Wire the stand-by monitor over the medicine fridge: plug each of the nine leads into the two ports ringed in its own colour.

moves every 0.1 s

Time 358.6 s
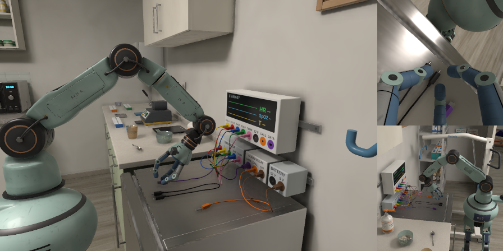C514 R474600455436574480447475581026t500479646i518510646m481511646e450495455

R492528503508488513500
R498526501506492509500
R500515500503496504500
R500505500501499501500
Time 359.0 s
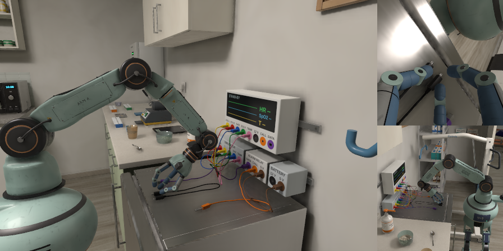C514 R473609455430568478442463573026t500479646i518510646m481511646e456506458

hold
hold
hold
R498503508500497499500t500501499i498499499m502499499
R496506516500494498500t500505498i493496497m506497497
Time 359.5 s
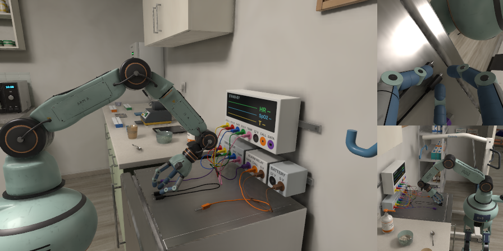C514 R472609456431568478441464572026t500479646i518510646m482510646e455506459

R496509515500495498500t500501500i498499500m502499500
R498510508501497499500t500503499i495497498m505497498
R499509504t500506498i492496496m508496497
R499505502t500500501i499500500m500500501
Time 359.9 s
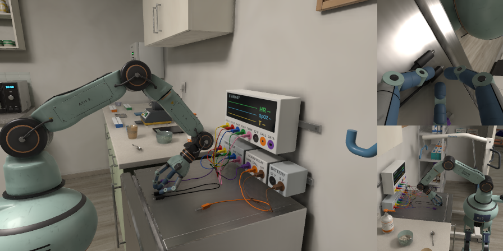C514 R471613461433570474436464568014t500483645i512507644m487507644e455508463

R499503502t500502499i498499499m502499499
R499503502t500500502i502501503m498501503
R501503501t500497502i501500503m500500502
R502503500t500496502
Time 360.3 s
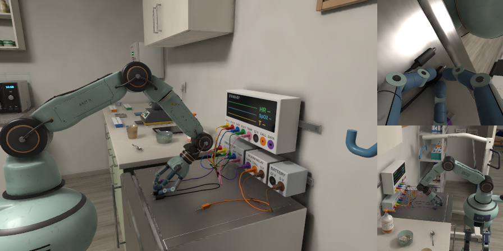C514 R471614462433570474436464568012t500485645i511507645m488507645e455509463

R502502499t500499501i502501501m499500501
Rt500505499i496498498m504497498
Rt500508497i491495495m509494495
R500500500t500509496i488493493m511493493
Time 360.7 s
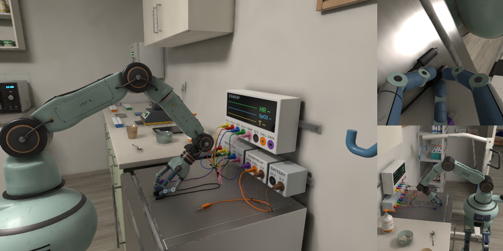C514 R472615461433570474437464568010t500485646i509505645m489508646e455509463

R500493500t500505497i495497497m506495496
R500486500t500503499i502501501m502495499
R500483500t500504499m503494498
R500484500t500505498i501501501m504493497
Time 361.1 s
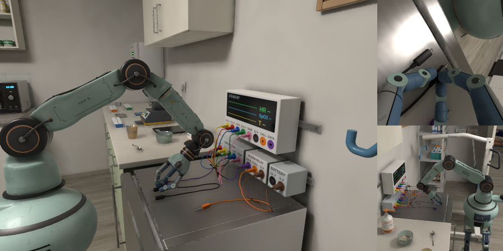C514 R472610461433570475436464568007t500485646i506503643m490508646e454506462

R500490500t500504499i501501501m502495498
hold
hold
R500500500
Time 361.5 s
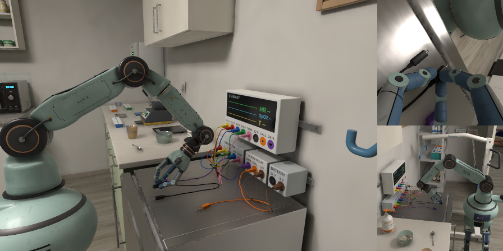C514 R472608461433570475436464568008t500485646i507504644m489508646e453505462

hold
hold
R500486500496505495500
R503473499493511490500
